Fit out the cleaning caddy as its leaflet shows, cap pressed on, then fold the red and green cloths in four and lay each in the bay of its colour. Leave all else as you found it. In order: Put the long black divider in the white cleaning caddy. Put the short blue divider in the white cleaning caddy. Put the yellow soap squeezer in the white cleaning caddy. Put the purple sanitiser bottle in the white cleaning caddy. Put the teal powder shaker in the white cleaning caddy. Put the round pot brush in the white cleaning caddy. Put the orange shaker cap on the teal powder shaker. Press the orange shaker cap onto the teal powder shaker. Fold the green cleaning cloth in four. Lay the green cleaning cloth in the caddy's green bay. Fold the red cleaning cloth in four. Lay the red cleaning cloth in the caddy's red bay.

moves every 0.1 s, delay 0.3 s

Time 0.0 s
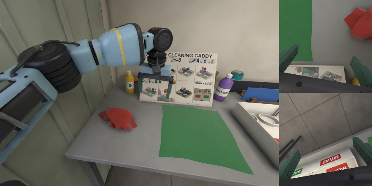C533 R626558252500600500407500536110e629512176 L516567351500600500406500534110e449524315 E521533

hold
E491502
E467507
E434513
E401520
E378525
E368527
E374526
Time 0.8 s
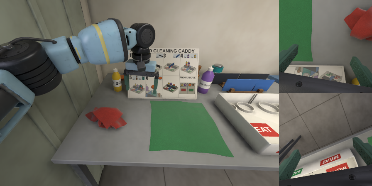C535 R621557273500600500402500520110e636511198 L496566352500600500402500518110e436523305 E511535

E394521
E427515
hold
hold
hold
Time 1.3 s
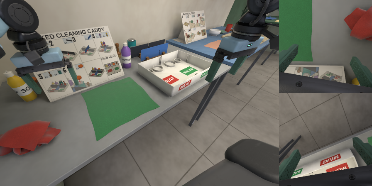C543 R566554340500600500412500453110e625508291 L419564322500600500412500452110e402520248 E472543

hold
hold
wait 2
R500498500 L500497500e499504500
R500491500e501493500 L500490500e499510503
R500482500e501485499 L500482500e500510505
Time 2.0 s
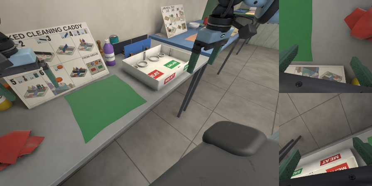C544 R560554343500600500414500448110e622508298 L414563317500600500415500447110e401520242 E469544

R500476500501500500500e500479498 L500476500501500500500e504505506
R500472499e499477497 L500472500e507500507
R500476499e499479498 L500476500e508497506
R500481500e500480499 L500481500e507494505
R500482501e500479499 L500483500e508494504
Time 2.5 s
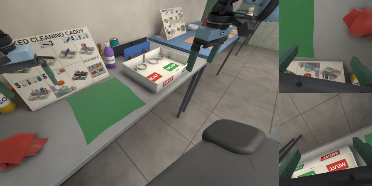C544 R559552345500600501414500448110e621509299 L413561319500600501415501447110e401530246 E469544

R500483501e499478499 L500484500e509494504
R500490500499500500500e499482500 L500491500499500500500e507495502
R500498500 L500499500
L500503501
hold
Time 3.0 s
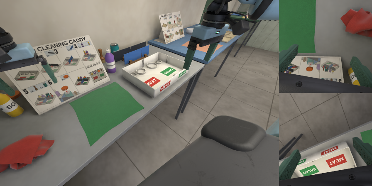C544 R557553347500600501414500448110e618508301 L412562321500600501415501447110e403539251 E469544

hold
R500499500
L499499499500503500489
L495499499500509500500e497494498
L491498498500514500484e494490494
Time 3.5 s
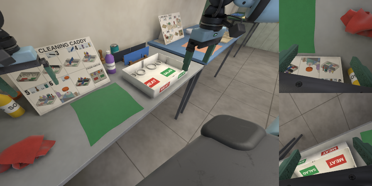C544 R557554348500600500414500448110e618508302 L411564322500600500415500447110e404540252 E469544

L490498498500516500500e494488494
L490499498500517500489e494489493
L491499498500517500500e495488495
L491498498500516500489e496490495
L490498498500516500500e496489494
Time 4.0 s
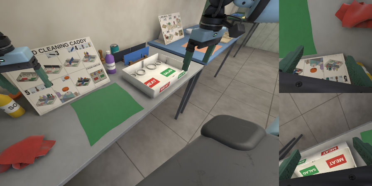C544 R557554348500600500414500448110e618508302 L407563321500600500405500470077e401535249 E469544

L490499498500517500490e496490494
L490499498500516500500e498496498
L491498499500516500489e499499499
L491499499501517500500
L490500498500517500489
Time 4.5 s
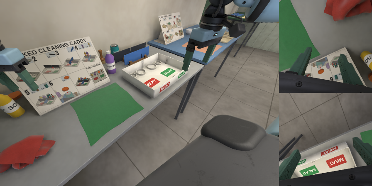C544 R557554348500600500414500448110e618508302 L403563320500600500400500498056e400530247 E469544

L490498498500516500500
L493498498500513501500
L496499499500507501500
hold
hold
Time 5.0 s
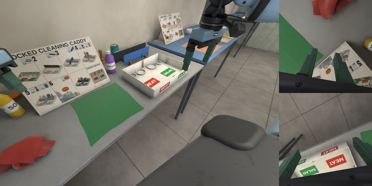C544 R557554348500600500414500448110e618508302 L397562319500600500404500528034e399530246 E469544

hold
B502499499
B506496496
B510491493
B515487490
B520484488
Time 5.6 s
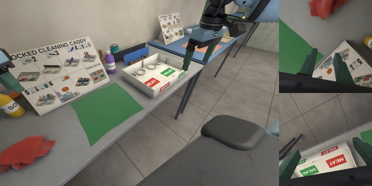C543 R557554348500600500414500448110e618508302 L397562319500600500405500532034e399530246 E469544

B524481485
B528477482
B532474479
B535471477
B538468476
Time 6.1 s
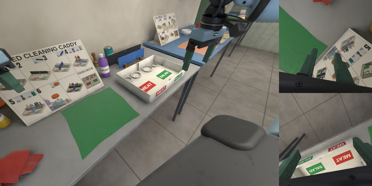C543 R557554348500600501414500448110e618508302 L397562319500600500405500532034e399530246 E469544

B541466474
B543465472
B545463471
B546461470
B547460469
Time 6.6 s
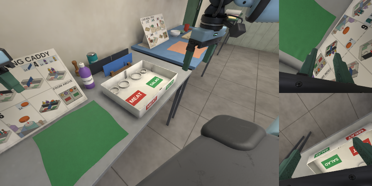C543 R557554348500600501414500448110e620508304 L397562319500600500405500532034e399530250 E469544

B548460469
B548460469
B547461469
B547461470
B545463471
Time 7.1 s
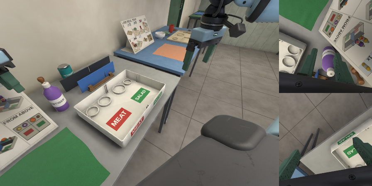C544 R557554348500600500414500448110e618508302 L397562319500600500405500532034e399530246 E469544

B543464472
B541466473
B539468474
B536470477
B533473479
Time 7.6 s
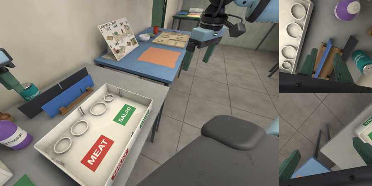C544 R557554348500600500414500448110e618508301 L397562319500600500405500532034e399530245 E469544

B529476481
B525480484
B521483487
B517487489
B512491492
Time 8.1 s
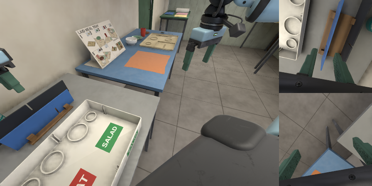C544 R557554348500600500414500448110e618508301 L397562319500600500405500532034e399530245 E469544

B507494496
hold
hold
hold
hold
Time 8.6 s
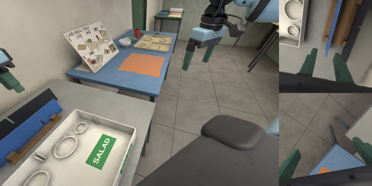C544 R557554348500600500414500448110e618508301 L397562319500600500405500532034e399530245 E469544

hold
hold
hold
hold
E507500
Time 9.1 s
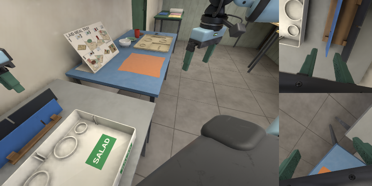C544 R557554348500600500414500448110e618508302 L397562319500600500405500532034e399530246 E469544

E527502
E556505
E588509
E617512
E639514
E653515
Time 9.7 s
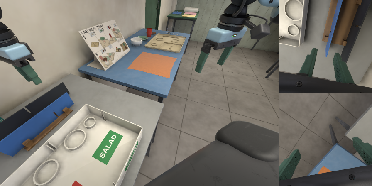C544 R573554339500600500408500461110e627507285 L410562333500600500410500544034e402530260 E477544

E657515
E652514
E638513
E615511
E586508
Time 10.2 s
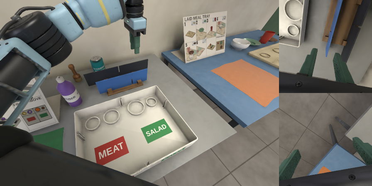C549 R628552260500600500407500536110e630506183 L507560368500600500466500594034e450528322 E521549

E552505
hold
hold
hold
hold
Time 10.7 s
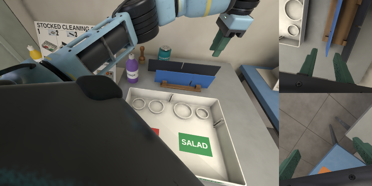C551 R625551192500600500438500578110e588505125 L576559347500600500519500598034e504527336 E551552

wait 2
L495514515
L490528531
L487535538
L487534537
L488533536
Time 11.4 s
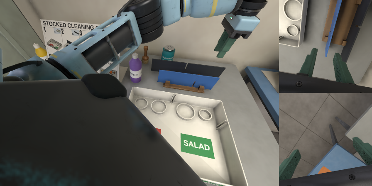C551 R625552191500600500438500579110e586505125 L577561349500600501520499598034e504529337 E552552

L488533536
L488533536
L488531534
L493519521
L498506507
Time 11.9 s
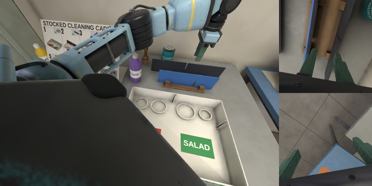C552 R625551191500600500438500579110e586505125 L570580368500600500520500598034e499538342 E552552

hold
hold
L500510499
L500520499499501500500
L500524499
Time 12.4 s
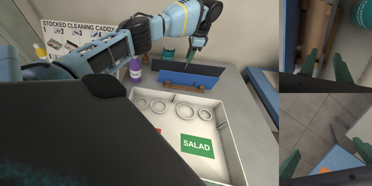C551 R625551191500600500438500579110e586505125 L566588378500600500520500598034e499541342 E552552

L500521499e497508501
L500518499e497505501
L500513500
L500508500
hold
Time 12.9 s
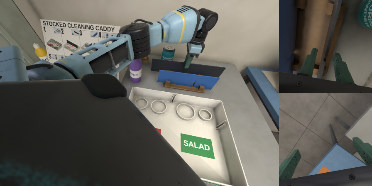C552 R625551191500600500438500579110e586505125 L566598377500600499521501598034e498546342 E552552

hold
L500500500500500500465
hold
hold
hold
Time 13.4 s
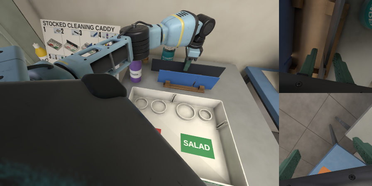C552 R625551191500600500438500579110e586505125 L566601377500600500521501598034e498547342 E552552

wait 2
L500497500
L500483500
L501466499
L502455497500501499500
L504455492500502500500
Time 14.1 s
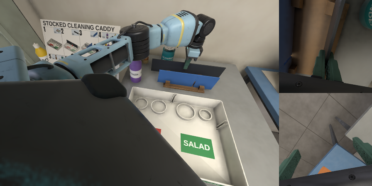C552 R625551191500600500438500579110e586505125 L566601377500600500521500598005e498547342 E552552

L509459479500503500500
L512466466500504500500
L505476460500504500500
L495485461500504500500e485498510
L488490459500504500500e481500512
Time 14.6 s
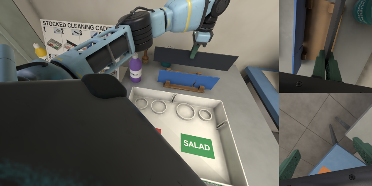C552 R625551191500600500438500579110e586505125 L568580373500600500523500597005e499537341 E552552

L485491455499504500500e481498511
L484492452499504500500e483491509
L483491451499504500500e485492507
L482491451499504501500e489489504
L483492455499504501500e492486502
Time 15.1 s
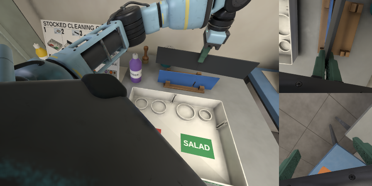C552 R625552191500600500438500579110e587505125 L566572350500600501531499595005e492536346 E552552

L490494472e497489500
L496499490
hold
hold
B500500501
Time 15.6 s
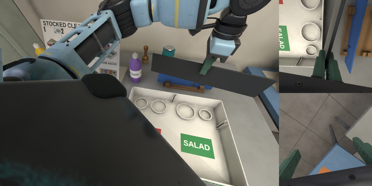C552 R625551191500600500438500579110e587505125 L558567328500600501537499593005e486529348 E552552

B499500511
B498500528
B496500544
B496500550
B496500546
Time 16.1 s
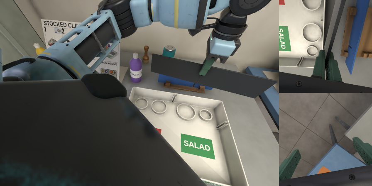C552 R625551191500600500438500579110e586505125 L558567327500600500537500593005e486529348 E552552

B497500532
B499500514
hold
hold
hold
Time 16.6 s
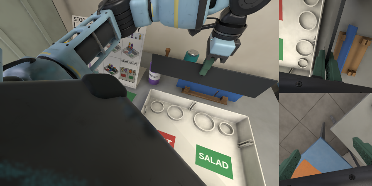C552 R625551191500600500438500579110e587505125 L558567327500600500537500593005e486529348 E552552

hold
L499500496
L497502479
L494505459
L492506450
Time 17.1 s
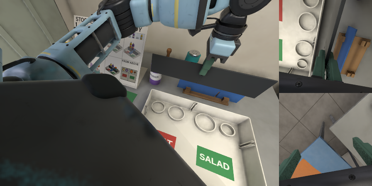C552 R625551191500600500438500579110e586505125 L558567327500600500537500593005e486529348 E552552

L491506451
L492508458
L494513464e511500494
L496524472
L497530479
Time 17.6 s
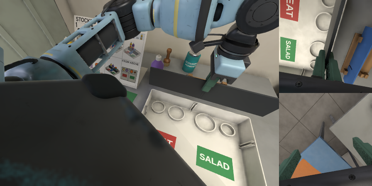C552 R625551191500600500438500579110e586505125 L555570308500600500537500593005e490530346 E552552

L498522489
L499507496
hold
L500499500
hold
